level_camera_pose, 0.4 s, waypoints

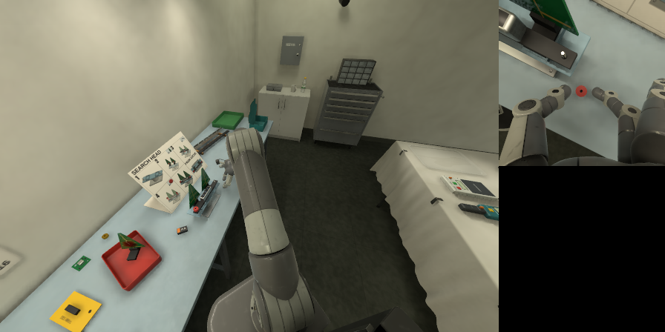R -152 740 723, -42 91 -6, -14 0 99, 38, tips 0 -32 176, 30 123 159, 0 29 178, -30 123 158. Camera 794, 0 65 76, 100 0 0
R462685431458591494486500599038t500500500i500500500m500500500r500500500

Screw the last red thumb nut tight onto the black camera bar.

R462693431458591494486500599038i500503497r500502499
